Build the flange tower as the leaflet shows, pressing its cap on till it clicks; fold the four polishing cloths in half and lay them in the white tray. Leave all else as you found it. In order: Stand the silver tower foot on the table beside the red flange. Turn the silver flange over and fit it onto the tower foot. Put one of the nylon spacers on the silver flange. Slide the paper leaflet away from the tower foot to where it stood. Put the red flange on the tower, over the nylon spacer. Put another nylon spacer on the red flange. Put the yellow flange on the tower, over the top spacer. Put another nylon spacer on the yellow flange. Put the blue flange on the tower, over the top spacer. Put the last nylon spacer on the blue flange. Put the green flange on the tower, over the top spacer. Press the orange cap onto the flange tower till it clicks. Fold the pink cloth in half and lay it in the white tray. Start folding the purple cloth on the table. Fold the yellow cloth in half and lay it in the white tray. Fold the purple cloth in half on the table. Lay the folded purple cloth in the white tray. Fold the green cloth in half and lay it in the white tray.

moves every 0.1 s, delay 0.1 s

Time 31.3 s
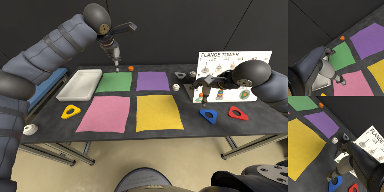C546 R566585333500600500487500599096t515488623i521606624m504606625r487607622l472604602e632566266 L467560367500600500512500401096t515512623i521394624m504394625r487393622l472396602e407543303 E492546

hold
E490498
E464494
E431489
E402484
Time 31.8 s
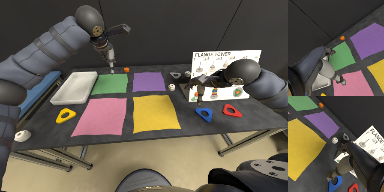C545 R558585338500600500480500598096t515488623i521606624m504606625r487607622l472604602e629566276 L456560364500600500520500402096t515512623i521394624m504394625r487393622l472396602e401544295 E488545

E388482
E394483
E418487
hold
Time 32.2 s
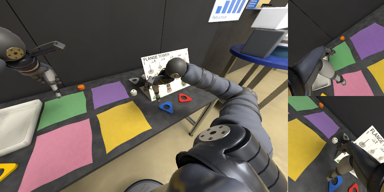C541 R505587352500600500439500579096t515488623i521606624m504606625r487607622l472604602e596567328 L402562331500600500561500421096t515512623i521394624m504394625r487393622l472396602e383545244 E462541

hold
hold
hold
hold
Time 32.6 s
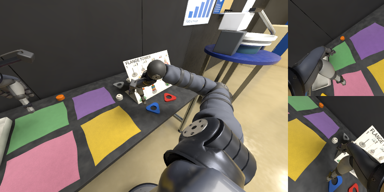C540 R491587352500600500430500571096t515488623i521606624m504606625r487607622l472604602e584568338 L391562319500600500570500428096t515512623i521394624m504394625r487393622l472396602e382545231 E455540

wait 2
E504500
E521500
E548501
E580502
E610503
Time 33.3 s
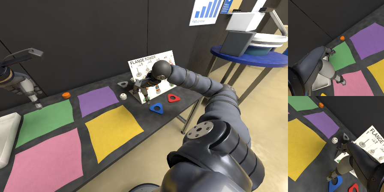C540 R500587352500600500436500577096t515488623i521606624m504606625r487607622l472604602e592568331 L398562327500600500564500423096t515512623i521394624m504394625r487393622l472396602e382545240 E459540

E634503
E650504
E655504
E651504
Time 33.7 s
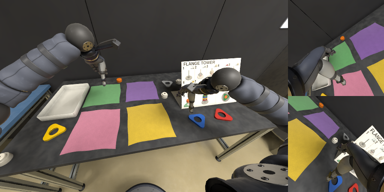C541 R562587335500600500483500599096t515488623i521606624m504606625r487607622l472604602e631567270 L461562365500600500516500401096t515512623i521394624m504394625r487393622l472396602e404545298 E490541

E637503
E614503
E583502
E549501
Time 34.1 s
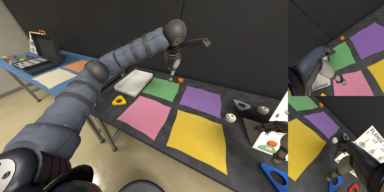C542 R611587279500600500543500590096t515488623i521606624m504606625r487607622l472604602e630567187 L546561362500600500456500410096t515512623i521394624m504394625r487393622l472396602e460545341 E525542

hold
hold
hold
hold
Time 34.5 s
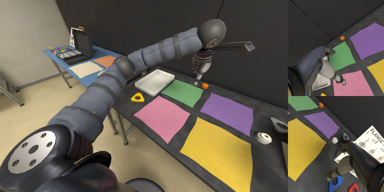C542 R618587260500600500558500582096t515488623i521606624m504606625r487607622l472604602e621567166 L568561352500600500442500419096t515512623i521394624m504394625r487393622l472396602e480545345 E535542

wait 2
B500500499
B500500492
B500500478
R500500499 L501500499 B500500461
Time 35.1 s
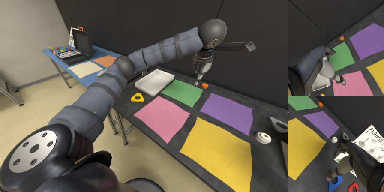C542 R618586259500600500558500581096t515488623i521606624m504606625r487607622l472604602e622567166 L568561352500600500442500419096t515512623i521394624m504394625r487393622l472396602e479545345 E535542

R501500498 B500500447
L502499498 B500500438
R501500499 B500500432
R500500499 L500500499 B500500430
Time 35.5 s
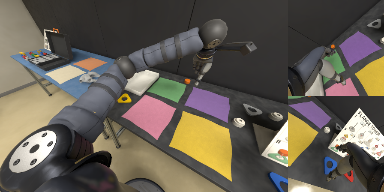C542 R618587259500600500558500581096t515488623i521606624m504606625r487607622l472604602e622567168 L568561352500600500442500419096t515512623i521394624m504394625r487393622l472396602e477545345 E535542

B500500432
B500500439
B500500449
R499499501 L499500501 B500500462
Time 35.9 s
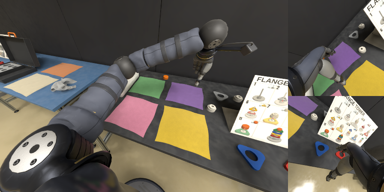C542 R618587259500600500558500581096t515488623i521606624m504606625r487607622l472604602e621566167 L568561352500600500442500419096t515512623i521394624m504394625r487393622l472396602e478545345 E535542

B500500477
L498500502
R499500502
L498500501
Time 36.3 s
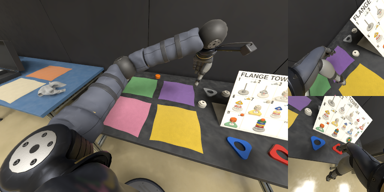C542 R618587259500600500558500581096t515488623i521606624m504606625r487607622l472604602e620566165 L568561352500600500442500419096t515512623i521394624m504394625r487393622l472396602e480545346 E535542

hold
hold
hold
E489498
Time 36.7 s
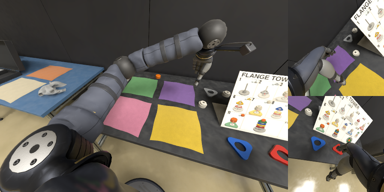C542 R618587259500600500558500581096t515488623i521606624m504606625r487607622l472604602e621567165 L568562352500600500442500419096t515512623i521394624m504394625r487393622l472396602e480545346 E535542

E465495
E431489
E399484
E374480
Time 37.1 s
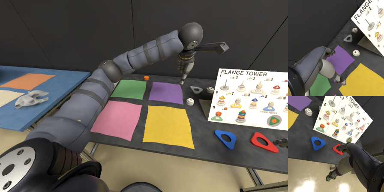C540 R611587280500600500543500590096t515488623i521606624m504606625r487607622l472604602e630568188 L545562362500600500457500410096t515512623i521394624m504394625r487393622l472396602e460545340 E525540

E363479
E366479
E383482
E412486
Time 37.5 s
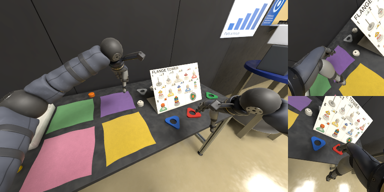C535 R566589331500600500487500599096t515488623i521606624m504606625r487607622l472604602e632570265 L466564365500600500513500401096t515512623i521394624m504394625r487393622l472396602e406547300 E492535

E448492
hold
hold
hold
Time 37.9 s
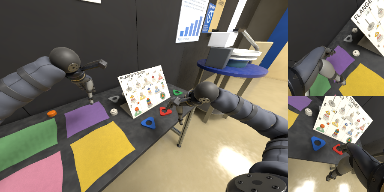C533 R540590344500600500464500593096t515488623i521606624m504606625r487607622l472604602e620570295 L435565353500600500536500407096t515512623i521394624m504394625r487393622l472396602e392548276 E478533

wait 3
R500499500
R500497500 L500498500
R500494500e500494500 L500494500e500494500
R500490500e501488499 L500490500e500489500
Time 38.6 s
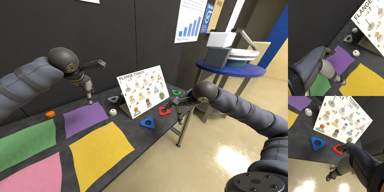C533 R539589344500600500463500593096t515488623i521606624m504606625r487607622l472604602e619571296 L434565353500600500537500407096t515512623i521394624m504394625r487393622l472396602e392548275 E478533

R500487500e501485499 L500486499e500486500
R500484499e500483500 L500483499e500484500
R500480500e499483501 L500480500e500481500
R500476500e498482502 L500477500e501478500
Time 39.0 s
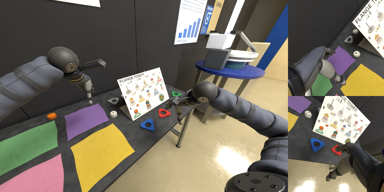C533 R539589344500600500463500593096t515488623i521606624m504606625r487607622l472604602e619570296 L434564353500600500537500407096t515512623i521394624m504394625r487393622l472396602e392548275 E478533

R500476500e498481502 L500476500e501478500
R500478500e499480501 L500478500e501479500
R499480500e500481501 L500480500e500481500
R500482500e500482500 L500482500e500482500
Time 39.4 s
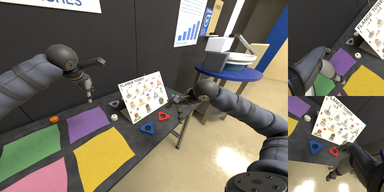C533 R539588344500600500463500593096t515488623i521606624m504606625r487607622l472604602e619571297 L434563353500600500537500407096t515512623i521394624m504394625r487393622l472396602e392547275 E478533

R500483499e500482499 L500483500e500483500
R500481499e500481499 L500482500e500482500
R500479500e500479500 L500480499e500480500
R500480500e500480500 L500480499e500480500
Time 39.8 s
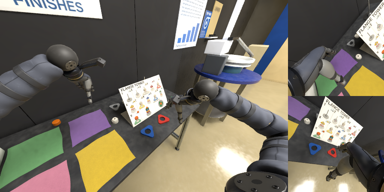C533 R539588344500600500463500593096t515488623i521606624m504606625r487607622l472604602e619571296 L434563353500600500537500407096t515512623i521394624m504394625r487393622l472396602e392547275 E478533

R500480500e500480500 L499479500e500480500
R499480500e500479500 L500480500e500480500
R500479500e500479500 L500479500e500479500
R500479500e500479500 L500480500e500479500
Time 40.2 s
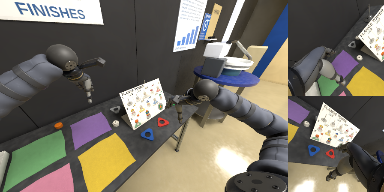C533 R539588344500600500463500593096t515488623i521606624m504606625r487607622l472604602e619571296 L434563353500600500537500407096t515512623i521394624m504394625r487393622l472396602e392547275 E478533

R500480499e500479499 L500480500e500479500
R500479500e500478499 L500479500e500479500
R500477500e500478500 L500477499e500478500
R500477500e500478501 L500477499e500477500
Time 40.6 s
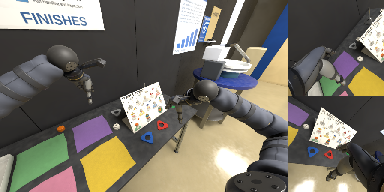C533 R539588344500600500463500593096t515488623i521606624m504606625r487607622l472604602e619571296 L434563353500600500537500407096t515512623i521394624m504394625r487393622l472396602e392547275 E478533

R500481499e500480500 L500480500e500480500
R500482500e500482499 L499482500e500482500
R500478500e499480501 L500479500e500479500
R500480500e500480500 L500480500e500480500
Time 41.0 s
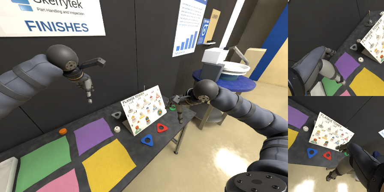C533 R539588344500600500463500593096t515488623i521606624m504606625r487607622l472604602e619571296 L434563353500600500537500407096t515512623i521394624m504394625r487393622l472396602e392547275 E478533

R500481500e500480500 L500481500e500481500
R500480500e500481500 L500480500e500481500
R500479500e500480500 L500479500e500480500
R499480499e500479499 L500480499e500480500
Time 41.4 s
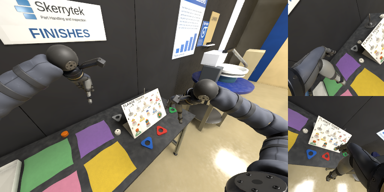C533 R539588344500600500463500593096t515488623i521606624m504606625r487607622l472604602e619571297 L434563353500600500537500407096t515512623i521394624m504394625r487393622l472396602e392547275 E478533

R500479499e500478500 L500479499e500478500
R500480500e500480500 L500480500e500480500
R500480500e500480500 L500480500e500480500
R500480500e500479500 L500480500e500480500
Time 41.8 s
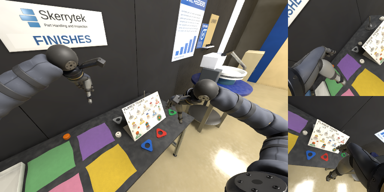C533 R539588344500600500463500593096t515488623i521606624m504606625r487607622l472604602e619571297 L434563353500600500537500407096t515512623i521394624m504394625r487393622l472396602e392547275 E478533

R500481500e500480500 L500481500e500481500
R500481500e500481500 L500481500e500481500
R500483500e501481499 L500483500e499482500
R500486500e502480497 L500486499e499484499
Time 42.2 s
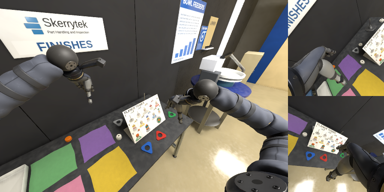C533 R539588344500600500463500593096t515488623i521606624m504606625r487607622l472604602e619571296 L434563353500600500537500407096t515512623i521394624m504394625r487393622l472396602e392547275 E478533

R500490499e502484497 L499490499e499488499
R500494499e501491499 L499494500e499493500
hold
L500499500
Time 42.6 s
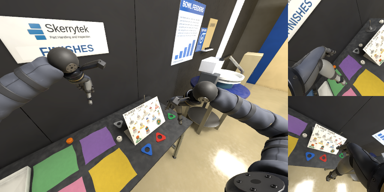C533 R539590344500600500463500593096t515488623i521606624m504606625r487607622l472604602e620570296 L434565353500600500536500407096t515512623i521394624m504394625r487393622l472396602e391548275 E478533

hold
hold
hold
B500500499
B500500494
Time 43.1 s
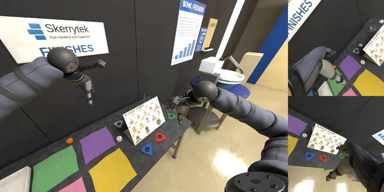C533 R539590344500600500463500593096t515488623i521606624m504606625r487607622l472604602e619570295 L434565352500600500537500407096t515512623i521394624m504394625r487393622l472396602e391548275 E478533

B500500484
B500500473
L503499501 B500500463
B500500454
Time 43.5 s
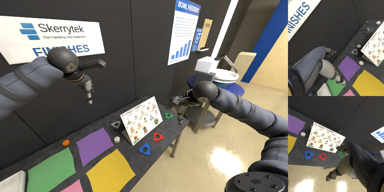C533 R539589344500600500463500593096t515488623i521606624m504606625r487607622l472604602e620570296 L434565353500600500537500407096t515512623i521394624m504394625r487393622l472396602e392548275 E478533

R502499500 B500500446
R502499499 B500500439
B500500433
L501500500 B500500428
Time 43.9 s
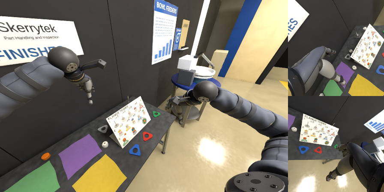C533 R539589344500600500463500593096t515488623i521606624m504606625r487607622l472604602e620569295 L434564353500600500536500407096t515512623i521394624m504394625r487393622l472396602e392548275 E478533

B500500424
R501500500 B500500421
B500500420
B500500420
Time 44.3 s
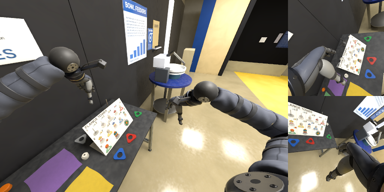C533 R539589344500600500463500593096t515488623i521606624m504606625r487607622l472604602e620569295 L434565353500600500536500407096t515512623i521394624m504394625r487393622l472396602e392548275 E478533

B500500422
B500500426
B500500431
L499499499 B500500436
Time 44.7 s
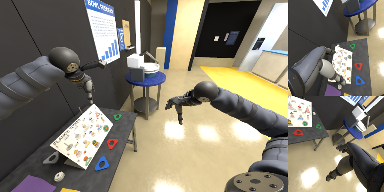C533 R539589344500600500463500593096t515488623i521606624m504606625r487607622l472604602e620569295 L434565353500600500536500407096t515512623i521394624m504394625r487393622l472396602e392548275 E478533

B500500443
B500500452
B500500461
L498500499 B500500470
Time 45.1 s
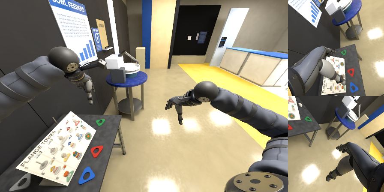C533 R539589344500600500463500593096t515488623i521606624m504606625r487607622l472604602e620569295 L434564353500600500537500407096t515512623i521394624m504394625r487393622l472396602e392548275 E478533

R498500500 B500500480
L498500499 B500500490
R497499500 L498500499 B503500498
R498499500 L498500499 B511500500
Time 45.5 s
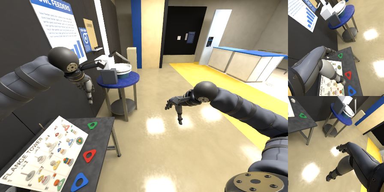C533 R539590344500600500463500593096t515488623i521606624m504606625r487607622l472604602e619570295 L434564353500600500537500407096t515512623i521394624m504394625r487393622l472396602e391548275 E478533

B521500501
B531500501
B540500501
B548500500
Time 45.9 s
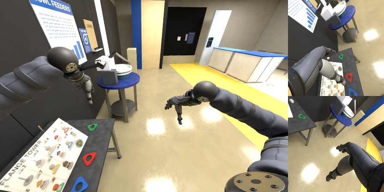C533 R539589345500600501463499593096t515488623i521606624m504606625r487607622l472604602e619570297 L434564353500600501537501407096t515512623i521394624m504394625r487393622l472396602e391548277 E478533

B555500500
B560500500
B563500500
B565500500
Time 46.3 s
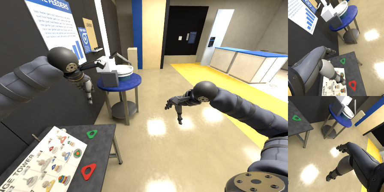C533 R539589344500600500463500593096t515488623i521606624m504606625r487607622l472604602e619570296 L434564353500600500537500407096t515512623i521394624m504394625r487393622l472396602e391548275 E478533

B565500500
B564500500
B561500500
B556500500
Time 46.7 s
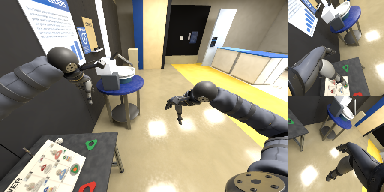C533 R539589344500600500463500593096t515488623i521606624m504606625r487607622l472604602e619570295 L434564352500600500537500407096t515512623i521394624m504394625r487393622l472396602e392548275 E478533

B549500500
B542500500
B534500500
B525500500
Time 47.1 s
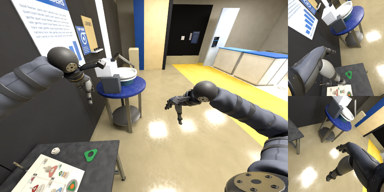C533 R539590344500600500463500593096t515488623i521606624m504606625r487607622l472604602e620570295 L434565352500600500536500407096t515512623i521394624m504394625r487393622l472396602e392548274 E478533

B515500500
hold
hold
hold
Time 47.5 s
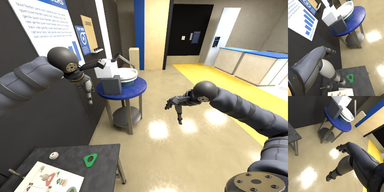C533 R539590344500600500463500593096t515488623i521606624m504606625r487607622l472604602e620570295 L434565352500600500536500407096t515512623i521394624m504394625r487393622l472396602e392548274 E478533

hold
hold
hold
hold
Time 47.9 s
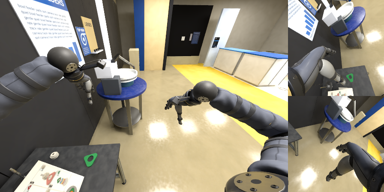C533 R539589344500600500463500593096t515488623i521606624m504606625r487607622l472604602e619570296 L434564353500600500536500407096t515512623i521394624m504394625r487393622l472396602e391548276 E478533

hold
hold
E504500
E522503
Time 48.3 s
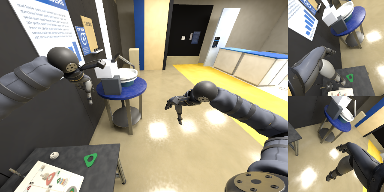C533 R539589344500600500463500593096t515488623i521606624m504606625r487607622l472604602e619570296 L434564353500600500537500407096t515512623i521394624m504394625r487393622l472396602e392548275 E478533

E552509
E586515
E613520
E629522
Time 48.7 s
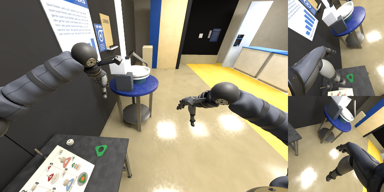C535 R559589335500600500481500598096t515488623i521606624m504606625r487607622l472604602e629570273 L457564362500600500519500402096t515512623i521394624m504394625r487393622l472396602e402547294 E488535

E630522
E615520
E587515
E552509
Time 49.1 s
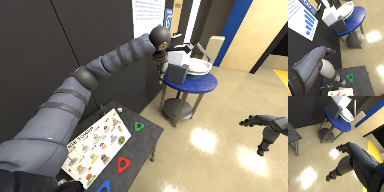C540 R606587289500600500534500594096t515488623i521606624m504606625r487607622l472604602e634568200 L533562366500600500465500406096t515512623i521394624m504394625r487393622l472396602e450545336 E520540

hold
hold
hold
hold
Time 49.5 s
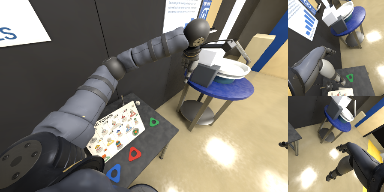C542 R615586270500600500551500586096t515488623i521606624m504606625r487607622l472604602e626567177 L557561358500600500449500414096t515512623i521394624m504394625r487393622l472396602e470544343 E530542

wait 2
R500501500 L500501500
R500505500e500505500 L500505500e500505500
R500512500e500513500 L500513500e500513500
R500520500e500518499 L500520500e499520500
